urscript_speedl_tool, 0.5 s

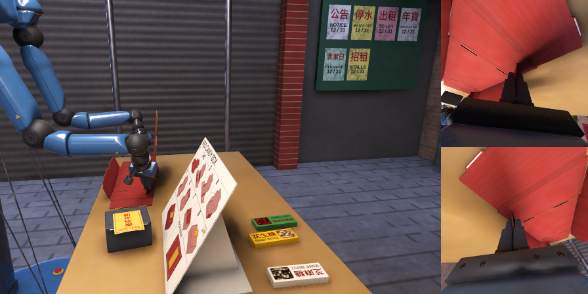R -276 460 1147, 1 85 52, -98 -10 18, 6. L -355 459 1477, 30 87 -40, 69 9 72, 6. Base. Camera 502, 0 26 97, 100 -1 0

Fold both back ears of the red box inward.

speedl(in_tool([-0.008, 0.044, 0.006, 0.46, -0.02, 0.72]), a=5) # right
rq_move(255) # right
speedl(in_tool([-0.025, -0.080, 0.016, -0.80, 0.00, -1.22]), a=5) # left
rq_move(254) # left
set_base([0.000, 0.000, 0.000])
